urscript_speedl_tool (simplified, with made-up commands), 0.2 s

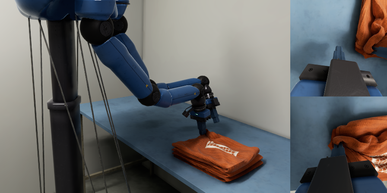R 302 563 1409, 20 98 6, 65 -8 -75, 3. L 395 539 1518, 32 86 -39, -77 0 -64, 0. Base. Camera 1435, 0 26 97, 100 -1 0

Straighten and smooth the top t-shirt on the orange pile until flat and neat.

right: speedl(in_tool([0.005, -0.004, 0.005, -0.02, -0.01, -0.01]), a=5)
right: rq_move(255)
left: speedl(in_tool([-0.005, 0.000, 0.001, 0.00, 0.00, 0.00]), a=5)
left: rq_move(255)
set_base([0.000, 0.000, 0.00])
